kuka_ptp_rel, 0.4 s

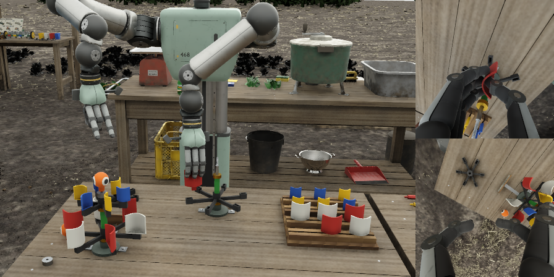R joints 119 42 -125 97 -74 19 106, 554 -291 1131, -1 -1 -100, 81 59 -1, 36, tips 0 -27 129, 23 99 133, 0 26 131, -23 102 129. L joints 106 2 -129 98 -54 -1 -159, 523 18 985, 20 6 -98, -94 -28 -21, 0, tips 0 8 145, 23 0 144, 0 -8 147, -23 0 145. Torso joints 873. Base. Camera 1872 167 1550, -95 -7 -31, -8 100 1

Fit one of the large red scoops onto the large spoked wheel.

R: PTP_REL {A1 0.01, A2 0.07, A3 -0.02, A4 0.02, A5 0.01, A6 -0.01, A7 -0.05}
L: PTP_REL {A1 -0.54, A2 -0.28, A3 -0.24, A4 -0.33, A5 0.19, A6 -0.36, A7 0.02}
